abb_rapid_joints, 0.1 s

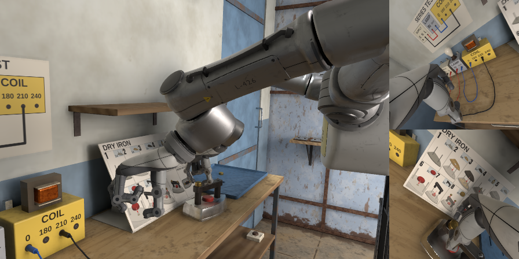R joints 105 18 -104 101 -117 73 -58, 521 71 120, -1 -1 -100, 99 -16 0, 16, tips 16 28 122, 18 74 124, 7 47 70, -11 45 63. L joints 94 120 -112 121 -126 38 -123, 455 552 210, 13 11 -99, -94 -29 -16, 19, tips 16 -26 122, 17 -75 123, 6 -47 80, -11 -43 71. Torso joints 739. Base. Camera 138 998 448, 40 -91 -13, -91 -40 3
T_ROB_R: MoveAbsJ [105.0,18.5,-104.1,101.2,-116.6,73.1,-57.6], vmax, fine, tool0;
T_ROB_R: g_MoveTo 16.0;
T_ROB_R: Set_thumb [16.1,28.4,121.8];
T_ROB_R: Set_index [18.2,73.9,123.6];
T_ROB_R: Set_middle [6.9,47.3,70.1];
T_ROB_R: Set_ring [-10.7,45.0,62.8];
T_ROB_L: MoveAbsJ [94.1,120.5,-111.8,121.0,-125.7,37.8,-123.1], vmax, fine, tool0;
T_ROB_L: g_MoveTo 18.8;
T_ROB_L: Set_thumb [15.6,-26.0,122.3];
T_ROB_L: Set_index [17.4,-75.1,123.5];
T_ROB_L: Set_middle [6.5,-47.0,79.9];
T_ROB_L: Set_ring [-10.5,-43.3,70.8];
Set_torso [739.2];
Set_base [0.0,0.0,0.0];

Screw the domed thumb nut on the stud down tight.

T_ROB_R: MoveAbsJ [105.4,25.4,-106.6,107.4,-126.5,55.4,-75.8], vmax, fine, tool0;
T_ROB_R: g_MoveTo 15.9;
T_ROB_R: Set_thumb [16.7,28.2,121.8];
T_ROB_R: Set_index [17.4,73.5,123.5];
T_ROB_R: Set_middle [6.9,46.3,78.1];
T_ROB_R: Set_ring [-10.7,44.0,68.8];
T_ROB_L: g_MoveTo 19.0;
T_ROB_L: Set_thumb [15.1,-26.0,122.3];
T_ROB_L: Set_index [16.8,-74.9,123.4];
T_ROB_L: Set_middle [6.7,-47.1,79.7];
T_ROB_L: Set_ring [-10.5,-43.5,70.5];
Set_base [-0.2,-0.1,0.0];
